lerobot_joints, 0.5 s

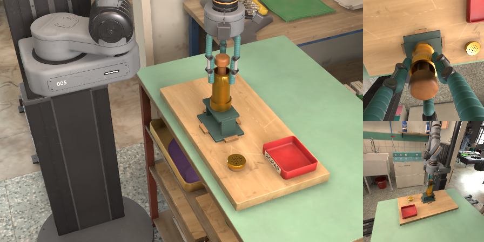R joints -51 -23 13 126 -13 48 117, 237 386 204, 0 -1 -100, 83 56 -1, 47. Torso joints 804. Base. Camera 1286 -115 962, -74 27 -62, 36 93 -2
{"j1.pos": -50.9, "j2.pos": -22.6, "j3.pos": 13.2, "j4.pos": 126.0, "j5.pos": -12.7, "j6.pos": 48.3, "j7.pos": 116.8, "grip.pos": 37, "t1.pos": 803.7, "forward.pos": 0.0, "left.pos": 0.0, "turn_left.pos": 0.0}

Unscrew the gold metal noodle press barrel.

{"j1.pos": -42.5, "j2.pos": -34.7, "j3.pos": 14.6, "j4.pos": 123.7, "j5.pos": -12.4, "j6.pos": 49.0, "j7.pos": 55.5, "grip.pos": 30, "t1.pos": 803.7, "forward.pos": -0.2, "left.pos": 0.0, "turn_left.pos": 0.0}
